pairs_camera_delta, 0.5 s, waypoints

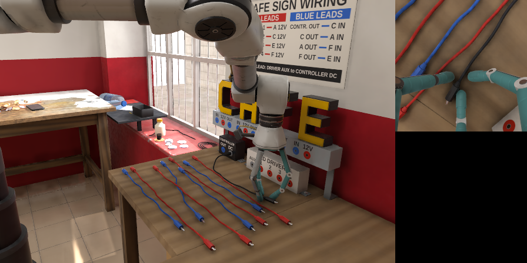R 185 176 842, -1 95 30, 72 -21 66, 24, tips 0 -18 200, 16 9 200, -16 9 199. Base. Camera 433, 0 -95 -30

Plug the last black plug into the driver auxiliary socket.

position x=+0 y=+1 z=+1 rotation rx=+0.0 ry=+0.1 rz=+0.0 grip=-10 thumb thumb_x=+0 thumb_y=+5 thumb_z=+0 index index_x=-4 index_y=-2 index_z=+0 middle middle_x=+4 middle_y=-2 middle_z=+0 | base forward=-1 left=+1 turn_left=+0.0
